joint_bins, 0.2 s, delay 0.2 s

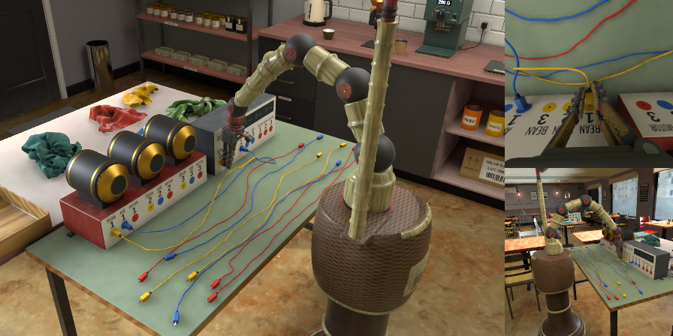R joints 5 27 35 78 4 29 -13, 697 -44 68, 18 2 -98, -8 100 1, 13. Torso joints 307. Base. Camera -507 1332 1135, 53 -68 -51, -78 -62 1

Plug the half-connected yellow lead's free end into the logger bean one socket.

128 129 128 126 128 127 128 1 128 128 128 128
